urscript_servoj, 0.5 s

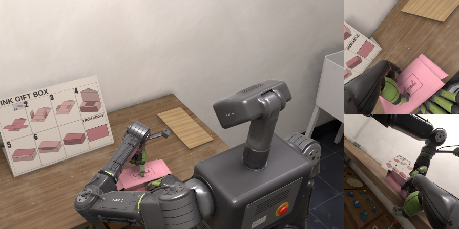R joints -14 3 -38 111 -21 -17 15, 384 79 7, 60 39 -70, 60 37 71, 33, tips 15 13 125, 15 80 125, 6 44 74, -10 40 66, -21 39 60. L joints 56 28 -61 101 48 -91 44, 478 86 59, -28 7 -96, -93 24 29, 38, tips 14 -11 124, 15 -85 125, 6 -44 72, -10 -41 65, -21 -39 59. Torso joints 451. Base. Camera -503 637 1166, 66 -46 -60, -54 -84 5
servoj([-0.2455, 0.0517, -0.6564, 1.9442, -0.3587, -0.2883, 0.2606]) # right
rq_move(166) # right
set_thumb([0.015, 0.013, 0.125]) # right
set_index([0.015, 0.080, 0.125]) # right
set_middle([0.006, 0.044, 0.074]) # right
set_ring([-0.010, 0.040, 0.066]) # right
set_little([-0.021, 0.039, 0.060]) # right
servoj([0.9858, 0.4882, -1.0645, 1.7542, 0.8384, -1.5860, 0.7755]) # left
rq_move(153) # left
set_thumb([0.014, -0.011, 0.124]) # left
set_index([0.015, -0.085, 0.125]) # left
set_middle([0.006, -0.044, 0.072]) # left
set_ring([-0.010, -0.041, 0.065]) # left
set_little([-0.021, -0.039, 0.059]) # left
set_torso([0.451])
set_base([0.000, 0.000, 0.0000])

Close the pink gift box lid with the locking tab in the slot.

servoj([-0.2838, 0.0434, -0.6561, 1.9611, -0.3791, -0.2742, 0.2526]) # right
rq_move(159) # right
set_thumb([0.015, 0.014, 0.125]) # right
set_index([0.014, 0.086, 0.125]) # right
set_middle([0.006, 0.044, 0.075]) # right
set_ring([-0.010, 0.040, 0.067]) # right
servoj([0.9793, 0.4916, -1.0680, 1.7584, 0.8338, -1.5822, 0.7781]) # left
rq_move(160) # left
set_thumb([0.015, -0.013, 0.124]) # left
set_index([0.015, -0.082, 0.126]) # left
set_middle([0.006, -0.044, 0.073]) # left
set_little([-0.021, -0.039, 0.058]) # left
set_base([0.000, 0.000, 0.0006])
